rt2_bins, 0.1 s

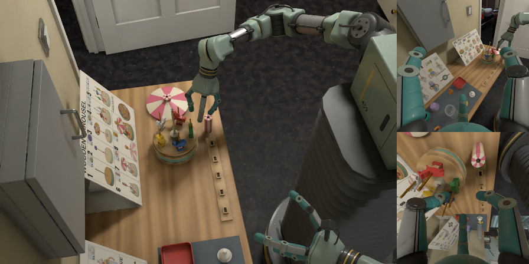R 510 -308 173, 22 31 -92, -72 69 6, 57, tips 0 -37 147, 32 18 147, -32 18 147. L 424 250 451, 67 -70 -25, -61 -71 34, 142, tips 0 82 147, 71 -41 147, -71 -41 147. Base. Camera 649 609 1406, -8 -56 -82, -99 17 -2

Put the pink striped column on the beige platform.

0 125 126 126 131 135 109 152 128 128 128 128 128 128 128 128 128 128 128 128 128 128 128 0 128 128 128 128 128 128 128 128 128 128 128 128
